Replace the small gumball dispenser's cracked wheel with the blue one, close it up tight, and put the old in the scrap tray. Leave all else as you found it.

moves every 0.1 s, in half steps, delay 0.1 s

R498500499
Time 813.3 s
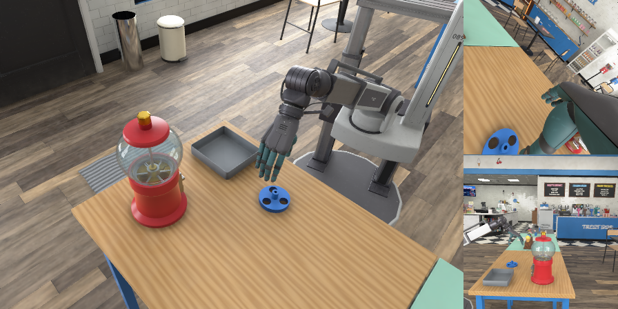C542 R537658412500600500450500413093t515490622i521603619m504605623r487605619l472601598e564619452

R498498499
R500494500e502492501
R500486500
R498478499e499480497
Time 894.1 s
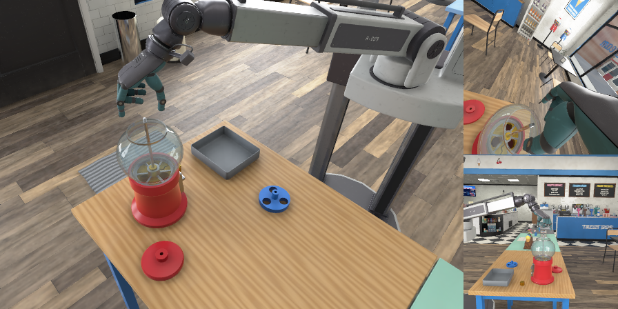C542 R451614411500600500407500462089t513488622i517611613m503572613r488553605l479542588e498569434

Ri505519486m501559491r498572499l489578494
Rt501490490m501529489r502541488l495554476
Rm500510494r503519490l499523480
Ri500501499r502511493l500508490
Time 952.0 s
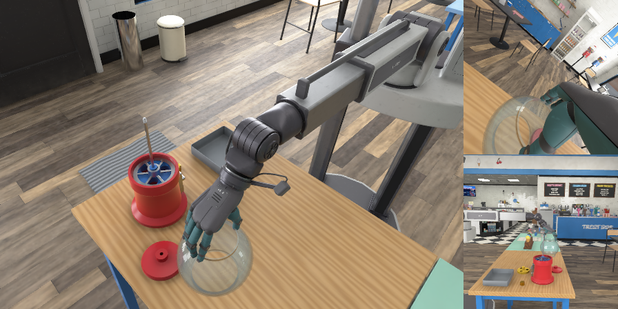C542 R494645350500600500427500432092t516492622i521598621m504600624r487596620l472594602e530595388

R463412552500510500500
R460412553502510501500
R462412551502510501500t499531501
R463414552500508500500
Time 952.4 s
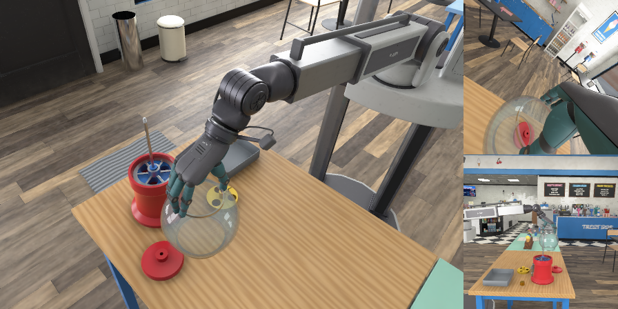C542 R486626361500600500422500438092t516492622i521598621m504600624r487596620l472594602e525579397

R462412554500508500500
R462412554500510500500
R463414552503510499500
R462414551503510499500
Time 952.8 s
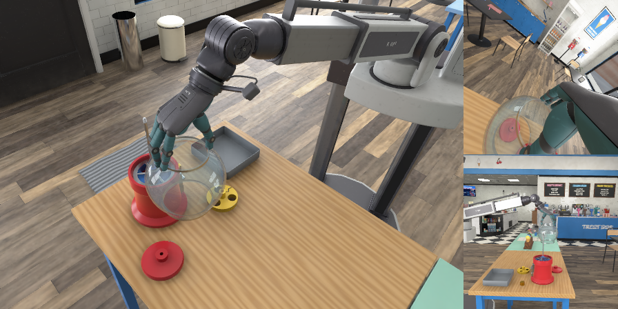C542 R479609372500600499418500443092t515492622i521597621m504600624r487596620l472594602e520567404

R459414555500510500500
R460418557500510500500
R458420561502512501500
R454426563502512501500
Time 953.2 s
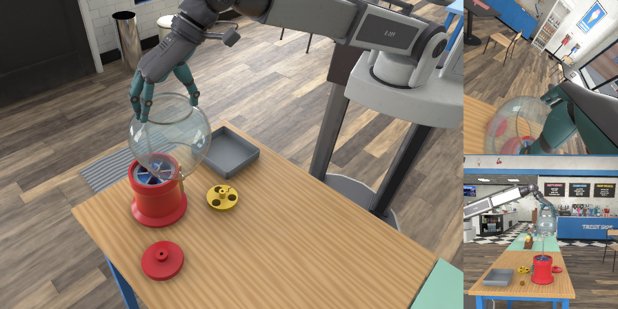C542 R470591385500600500414500449092t515492622i521597621m504600624r487596620l472594602e513550413

R452432566500508500500
R447448573500508500500
R443466580502510501500
R446494575502510501500
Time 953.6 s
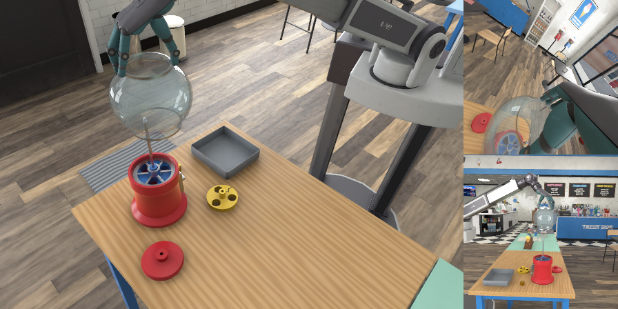C542 R459578400500600500410500456092t515492622i521597621m504600624r487596620l472594602e504538424

R457528562500510500500
R474558536500508500500
R491578511
R498588499
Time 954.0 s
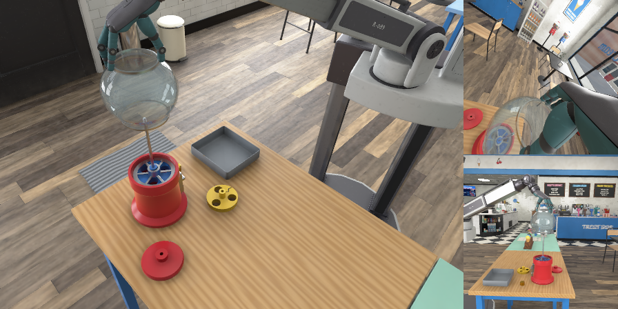C542 R451586412501600499408500461092t515492622i521597621m504600624r487596620l472594602e497542434

R501588498
R501586498
R501586498
R501576498
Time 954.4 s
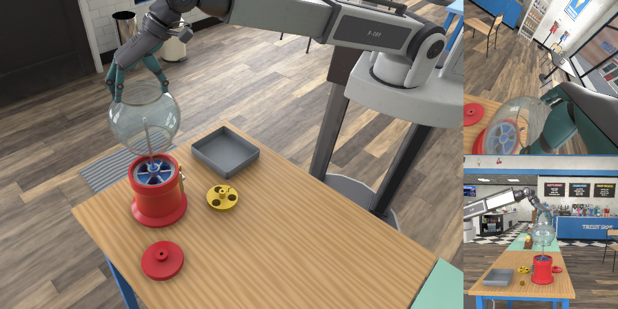C542 R451606412500600500408500462092t515492622i521597621m504600624r487596620l472594602e497559434

R501560498
R501536498
hold
hold
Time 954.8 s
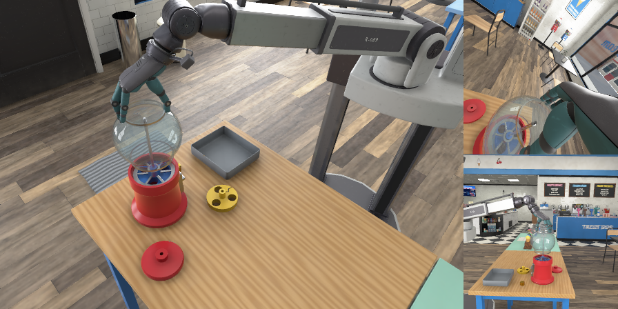C542 R451617412500600500408500461092t515492622i521597621m504600624r487596620l472594602e498571434

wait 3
R501498498
hold
hold
R499516497i498485502r501495501
R499536497498500499500
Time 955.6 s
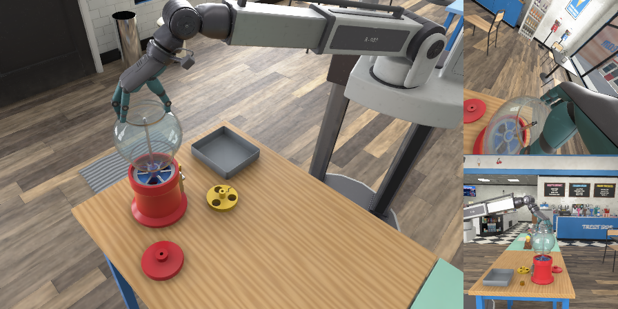C542 R451618412500600500408500462092t515492622i521598621m504600624r487596620l472594602e498573434

R499542497
R499540497498500499500
R499532497
R501522498
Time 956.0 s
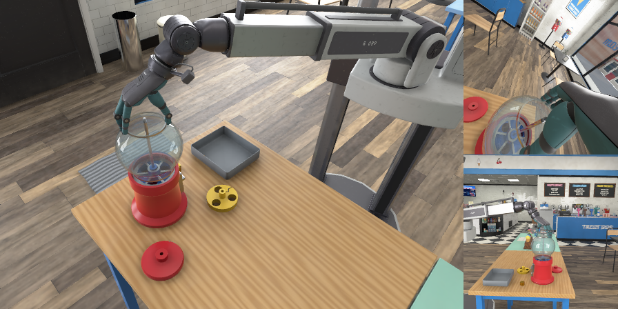C542 R451627411501600498408500461092t515492622i520598621m504600624r487596620l472594602e498580435

R501520498
R501518498
hold
R501500498
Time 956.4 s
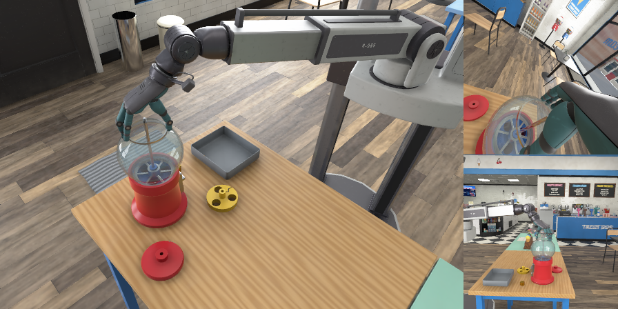C542 R451631411501600498408500461092t515492622i520598621m504600624r487596620l472594602e498583435

hold
hold
R498502499t500515502i500492502m500496500r501498500
R498504499t499500500i500499500m500501500r500501500
Rt500499500i500501500
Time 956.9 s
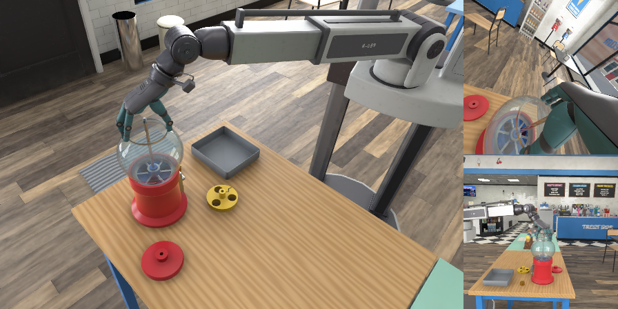C542 R451631411501600498408500461093t515491622i521599621m504601623r488597620l472594602e498584435

Rr500501500l500501500
Rt501500500i500501499m500501500r500501500l500502499
Ri500501499m500501500r500501500
Rt500496497i500505496m500505498r500505500l500504498
Rt500491495i500513492m500510495r500512497l501505497
Rt499490495i500513492m500512494r500516494l500513491
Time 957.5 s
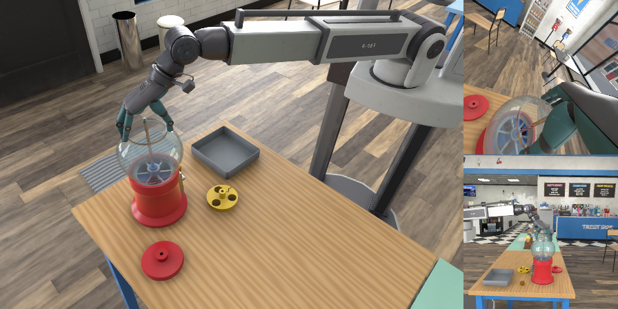C542 R451631411501600498408500461093t515489621i521602619m504603623r487600620l472596601e498584435

Rm500509495l500512492
Ri500503499r500507496
Rl500504496
hold
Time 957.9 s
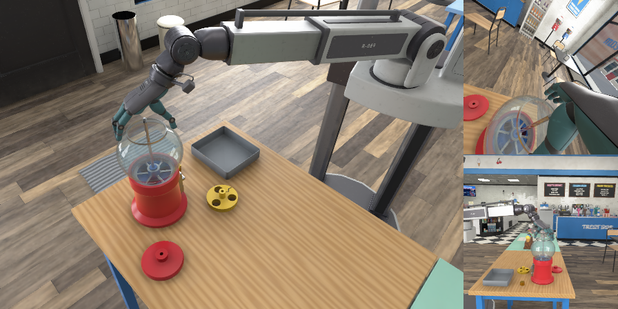C542 R451631411501600498408500461093t515479616i521614612m504615617r487615614l472609593e498584435

hold
R501482498
R501460498
R499444497
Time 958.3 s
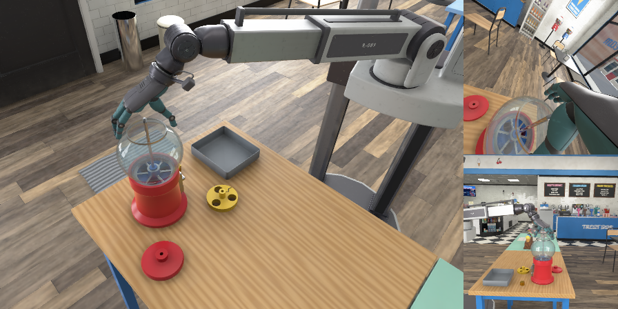C542 R451629411501600498408500461093t514479616i521614612m504616616r487616613l472612591e498583435

R499440497t501500500
R499446497
R500462500
R500480500
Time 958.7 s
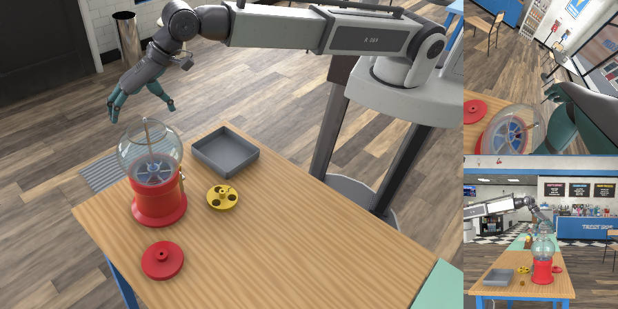C542 R451616411501600498408500461093t515479616i521614612m504616616r487616613l472612591e497571434

hold
R499500497
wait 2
Rt500501501i500499501m500495502r500499500
Rt501504503i498495503m500469503r500482505l500494505
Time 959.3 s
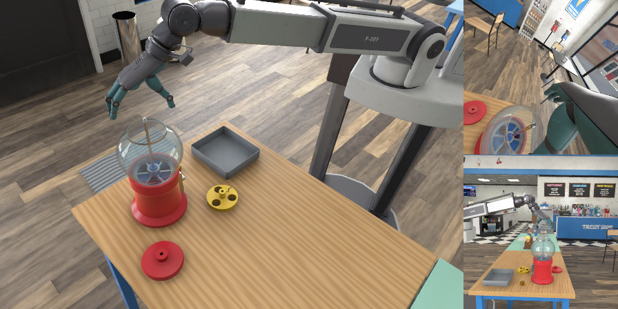C542 R451615411501600498408500461093t515479616i521614612m504616616r487616613l472612591e497570434

Rt502508504i496492505m501441492r500448501l502467513
Rt502509505i495491505m502437478r502427480l506439504
Rt500508503m502455472r504439464l509433480
Rr503467465l507455470
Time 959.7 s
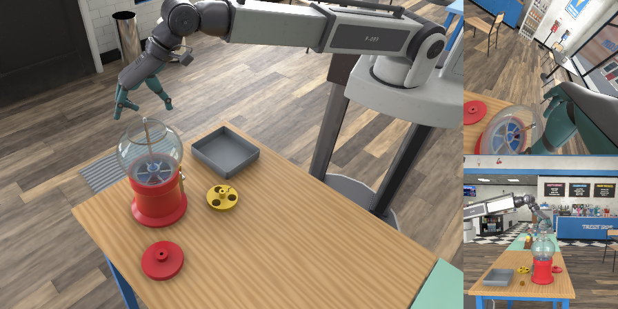C542 R451615411501600498408500461073t517488622i516605618m505546600r489543599l477552598e497570434

Rt498502500r501489481l505480475
Rm500495493r501497493l502495488
R502500494t499503500i500498501r501498496l502498494
R504504472t500507500i500495501
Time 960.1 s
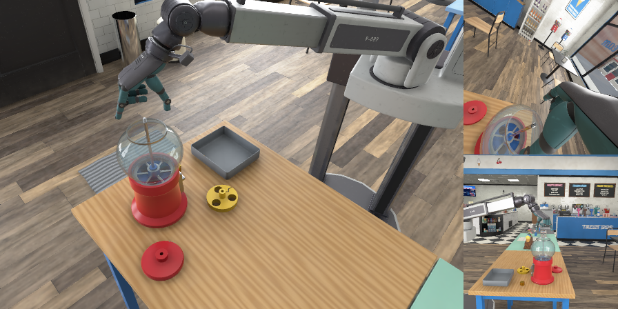C542 R451615411501600498408500462065t515490622i515604618m506538589r491532580l481533573e497570434

R510508444500502500500t500510500i500492502
R515520419t500511500i500491502
R518532407500502500500t500511500i500494502
R519544405502504501500t500511500
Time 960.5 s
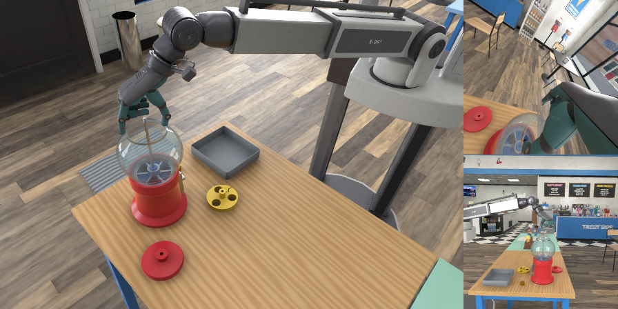C542 R453619398501600499407501462049t515502622i515595621m506536587r492531578l481532571e499572425

R519554409t500510500i500496501
R517568420499502502500t500508500i500493501
R513578432499502502500t500506500i500490501
R509588446500502500500i500491501
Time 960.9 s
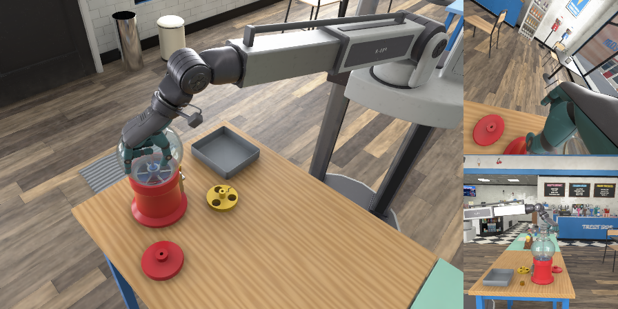C542 R457632379500600499406500465034t515514622i516588622m506536587r492531578l481532571e502582407

R507596457500502500500t500503500i500492501
R508600467500502500500t500503500i500492500
R506604476500504500500t500495500i500495500
R503604481t501504499i501487499m501499497r500499497l501500498
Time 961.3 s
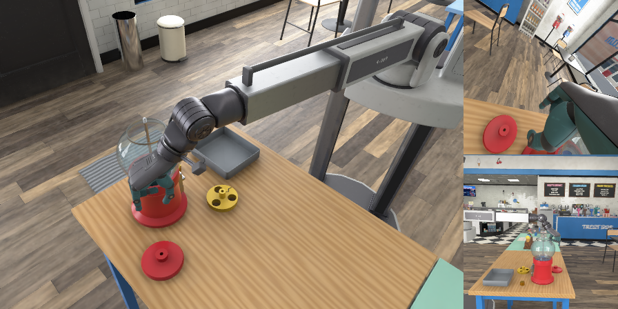C542 R459656370501600499406500467025t515517622i516577623m506536587r492531578l481532571e504605397

R503604485502502501500t500498500i499502500m501500500r499500500l501500500
R502602489502504501500t500502500i499502500r500500501
R502598489t499498500i499503500m500501501
R501580491t501511498i501488499m500500498r500500498l501500499
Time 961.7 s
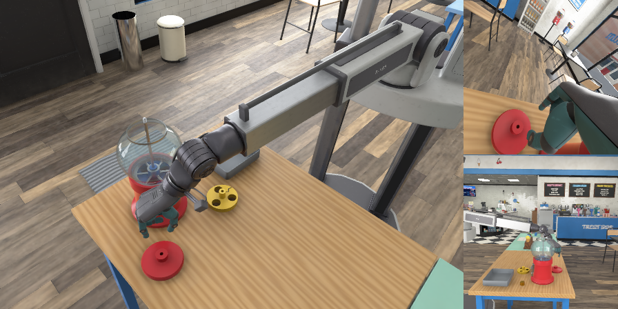C542 R459679367500600500405500469024t515517622i515576623m507536587r492531578l482532570e505625393

R501558496t500501500i500501500m499500500r500500499l500501501
R501528498t500503500i500499500l500501500
R501508498500502500500t499497501i499507500r500500501l500501501
hold
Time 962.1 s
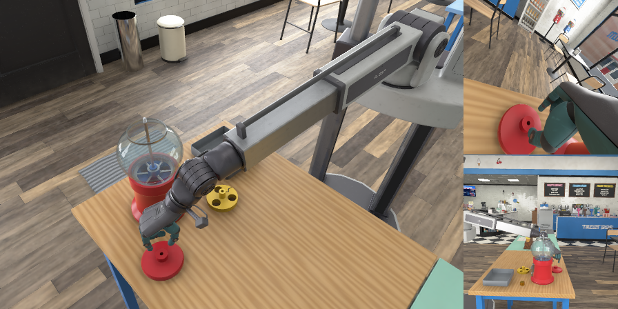C542 R460686367500600500405500469019t515521622i515573623m506536587r492531578l481532570e505631393

R500500500500500500500
R500504500i500501500
R498524499
R497544501t500503500i500499500
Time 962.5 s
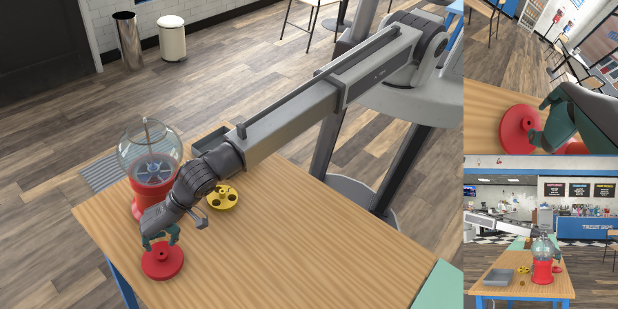C542 R460687367500600500405500469022t515519622i515576623m506536587r492531578l481533570e505632393

R497550501t500507500i500496500
R500546500t500510500i500493500
R500526500t500511500i500490500
R500510500i500490499
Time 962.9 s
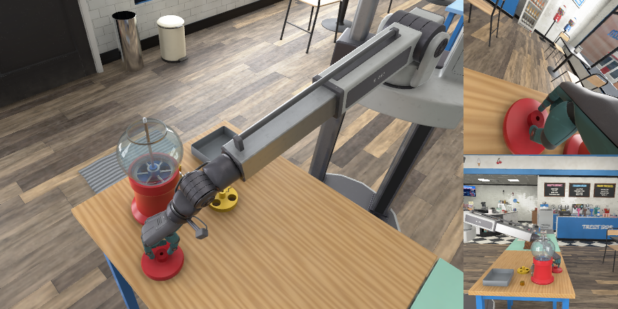C542 R459698367500600500405500469011t515527622i515570623m506536587r492531578l481533570e504641393

Rt500500499i500498500
Rt501505497i501495499m500500499r500500498l501499499
Rt501511496i502490498m501498496r500499496l501499496
Rt501514496i502487498l502499496
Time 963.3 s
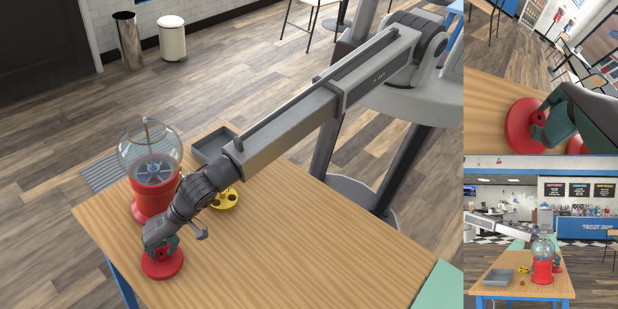C542 R459698367500600500405500469010t515528622i515568623m506536585r492531577l482532569e504642393

Rm501498496r500499496l502499496
Rm500498496r500499496l502500496
Rm500498496r500499496l501499496
Rm500499496r500499496l501499496
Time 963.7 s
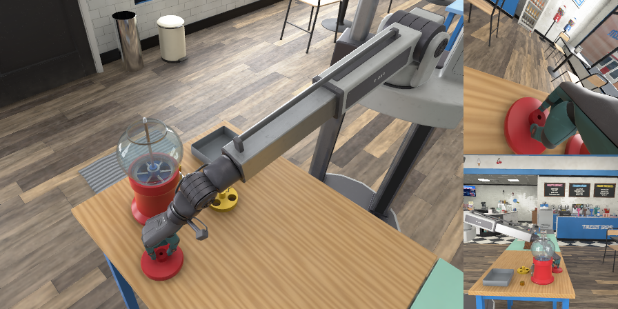C542 R459698367500600500405500469007t515528622i516568623m507533580r492530572l483531563e504641393

R500496500m500499496r500499496l501499496
R498472499500498500500m500499496r500499496
R499444497500496500500t502513496m500499496r500499496l500500498
R502422497500494500500m500499496r500499496l500501498
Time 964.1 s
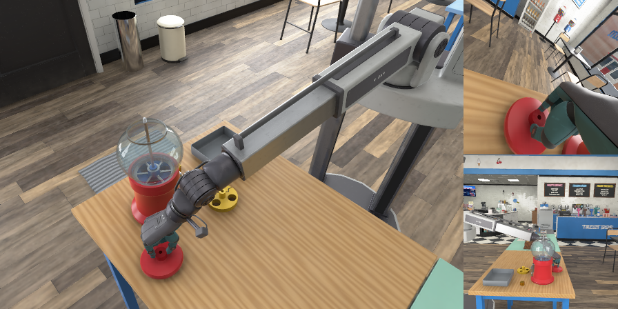C542 R459692367500600500405500468007t515528622i516568623m507532575r492528568l484530559e504636393

R501406496500492500500
R500400493500490500500m500500497r500500497l500501499
R502398494500490500500
R502396494500490500500
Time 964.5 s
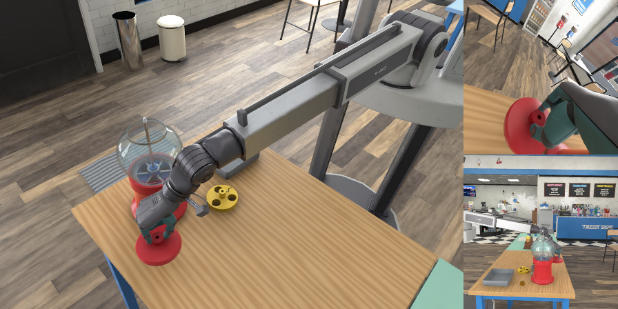C542 R459674365500600500407500462007t515528622i516568623m507531572r492528566l483531557e504623393

R502398494500490500500m500501498r500501498
R501398496500490500500
R499398502500490500500
R498398511500490500500
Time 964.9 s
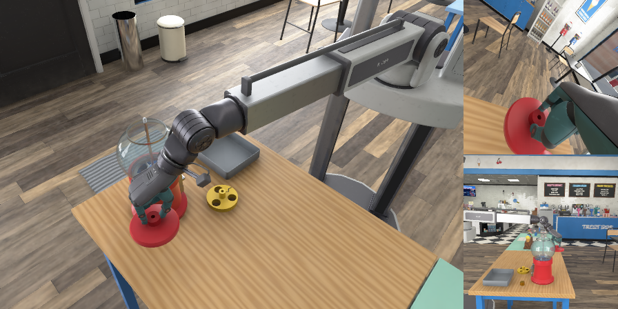C542 R460649365499600500411500455007t515528622i516568623m507532570r492529565l483531557e504599395

R495400518500490500500
R493404529500490500500
R491408539500490500500
R488412552498490499500
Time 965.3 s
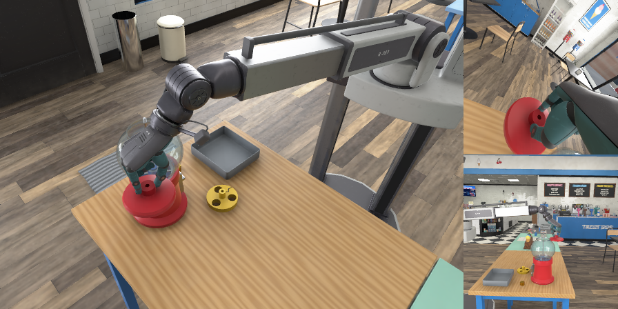C542 R458627371499600500415499448007t515528622i516568623m507533570r492529564l483531557e502580402

R487420561499490497500
R484430568501490498500
R483442570500492500500
R487460561500494500500
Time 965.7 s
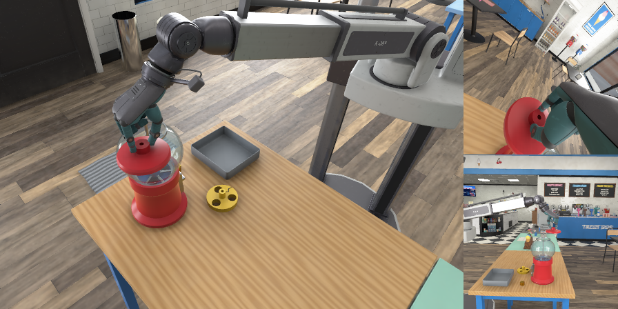C542 R455613384500600500418500442007t515528622i516568623m507533570r492529564l483531557e498569412

R488478547500496500500
R494492524
R498498506
hold
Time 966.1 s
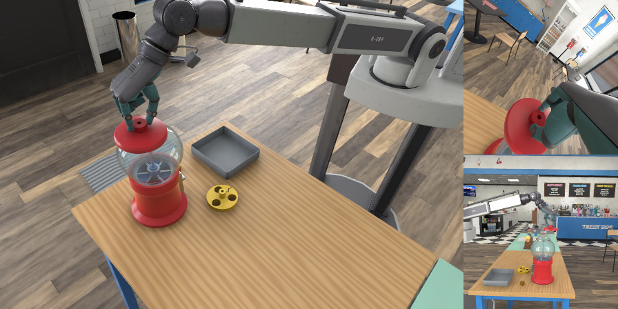C542 R453609392500600499420500440007t515528622i516568623m507533570r492529564l483531557e496565422

hold
R497500527
R492502557
R488502576498498499500
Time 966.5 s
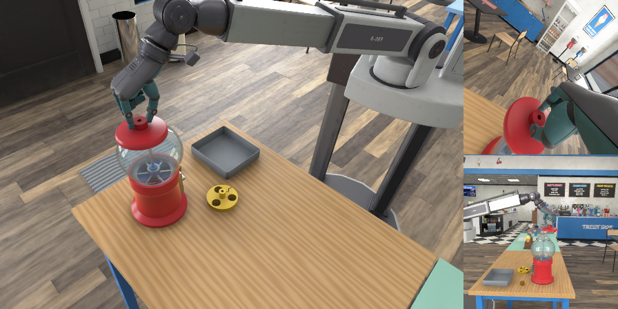C542 R452610398500600500420500441007t515528622i516568623m507533570r492529564l483531557e495565428

R490502577
R492504564498500499500
R495506544
R497510522
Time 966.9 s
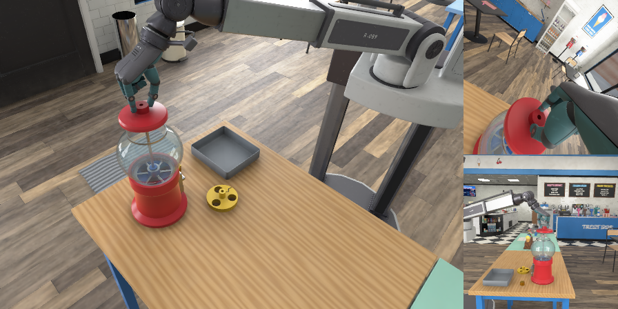C542 R451611412501600498420499440007t515528622i516568623m507533570r492529564l483531557e494566440

R499514504
R499516497
R499516497
R501516498
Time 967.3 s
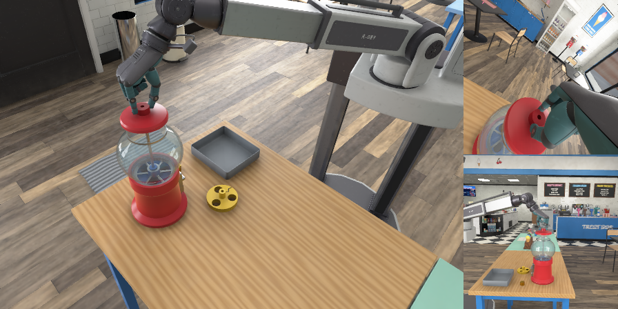C542 R450614413501600498420499440007t515528622i516568623m507533570r492529564l483531557e494569441

R501516498t503512496r499500498
hold
hold
hold
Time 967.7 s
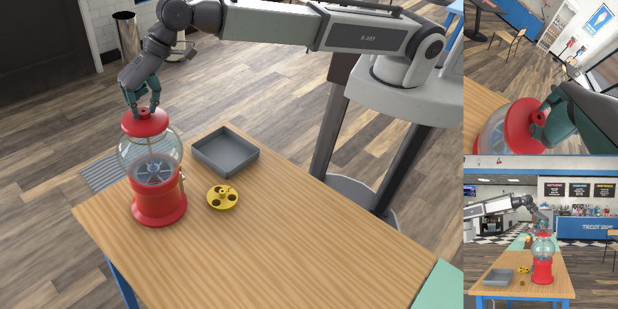C542 R451617413501600498420499440007t516528622i516568623m507533570r492529564l483531556e494571441

hold
R501518498
R501538498t501509497i501490498r500500499
R501540498t500503499i500497499
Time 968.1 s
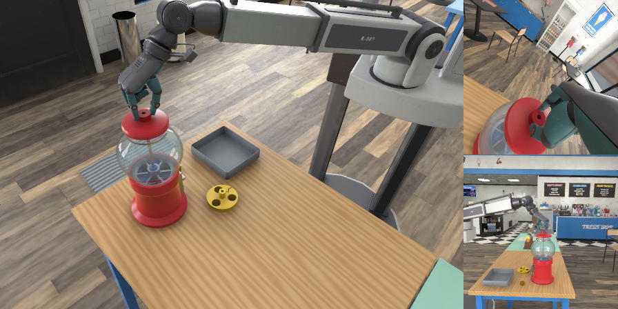C542 R451620413501600498420499440007t516528622i516568623m507533570r492529564l483531556e494573441

R501530498t500499500i500501500r499500500l500499500
R501516498r499500500l499500500
Rt500499500i500501500r500500499l500501500
Rt500499500r501500500l501501500
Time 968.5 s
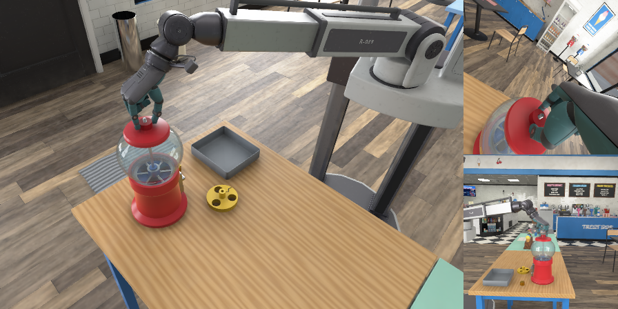C542 R451625413501600498420499440010t516527622i516571623m507533570r492528564l482531556e494578441

Rt500497500i500502500l501500500
Rt500494500i500506500m500500504r500500503l500499504
Rt500493500m500500507r500499505l500500508
Rt499495500m499502512r499502509l500500506
Rm499502511l500501508
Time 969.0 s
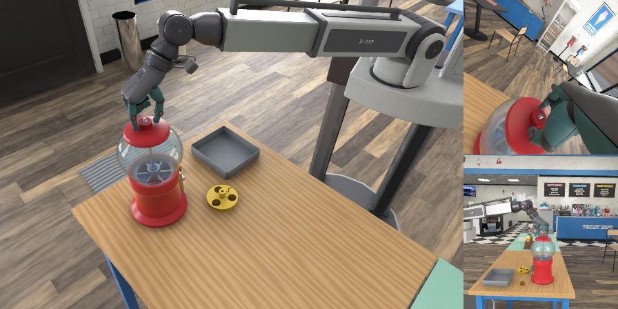C542 R451625413501600498420499440019t516521622i516576623m507532575r492528569l482531561e494578441

R498488499500502500500t499500500i499499500m500503508r500501504l500501505
R497460501500504500500r500501503l500501506
R488450514500508500500m500501503r500501503
R468474548500514500500i500499500m500501502l500501504
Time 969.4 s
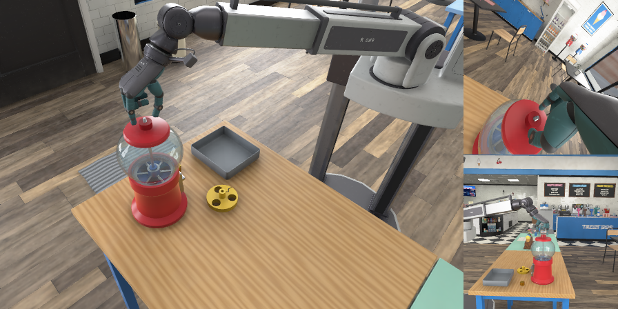C542 R450618415501600498418499443021t515520622i515576623m507535585r492531576l482532568e493573442

R450502577500516500500
R442522589502518501500
R448540586502518501500
R464560577502516501500
